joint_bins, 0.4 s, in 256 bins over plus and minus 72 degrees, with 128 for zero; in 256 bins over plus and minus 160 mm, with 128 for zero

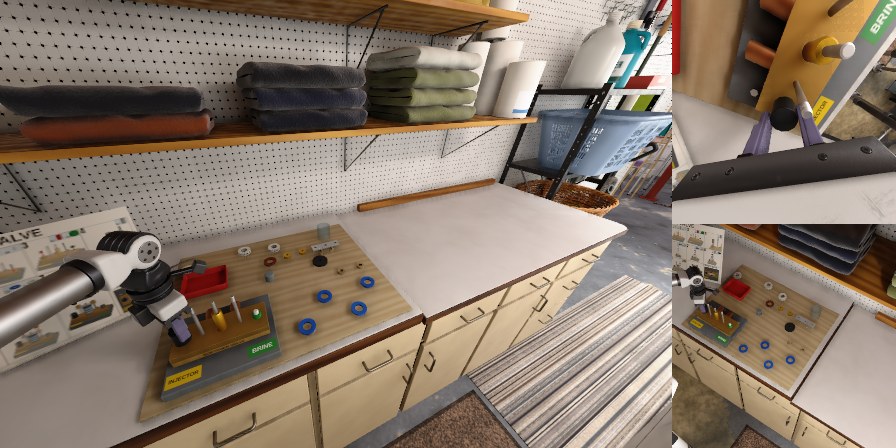R joints -78 110 89 109 71 84 -158, 675 170 97, 0 0 -100, -79 -61 0, 35. Torso joints 674. Base. Camera 253 -35 556, 79 -33 -51, -39 -92 0

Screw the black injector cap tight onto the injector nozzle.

128 120 123 128 134 135 206 48 129 128 128 128
